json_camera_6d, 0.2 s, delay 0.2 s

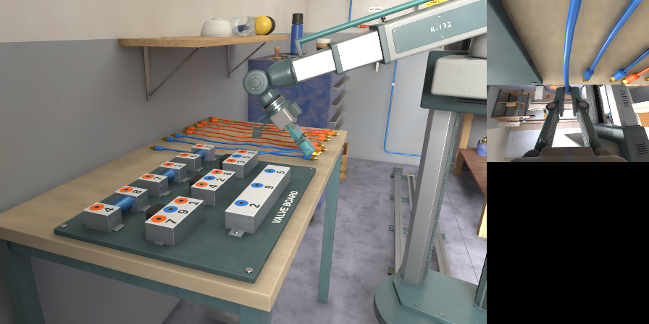R 179 -38 1013, 63 78 8, 28 -32 90, 12. Base. Camera 355, 0 -94 -34
{"arm": {"position": [0.179, -0.038, 1.013], "rotation": [-0.728, 0.542, 0.419, 0.280, -0.323, 0.904], "gripper": 0.012}, "base": [0.000, 0.000, 0.000]}

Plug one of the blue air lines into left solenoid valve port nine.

{"arm": {"position": [0.152, -0.120, 0.973], "rotation": [-0.806, 0.259, 0.533, 0.457, -0.300, 0.837], "gripper": 0.000}, "base": [0.000, 0.000, 0.000]}
